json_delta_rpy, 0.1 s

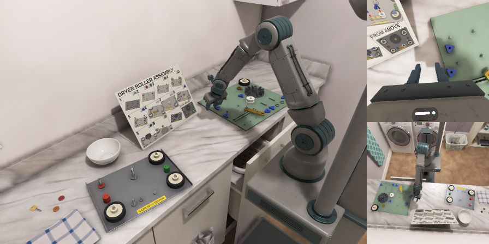R 600 -85 86, 41 -17 -90, -29 -95 5, 37. Base. Camera -138 802 821, 60 -55 -59, -70 -72 -4

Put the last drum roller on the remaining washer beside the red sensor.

{"arm": {"position": {"x": 5.6, "y": -24.3, "z": -0.1}, "rotation": {"roll": -0.2, "pitch": -0.8, "yaw": -0.6}}}
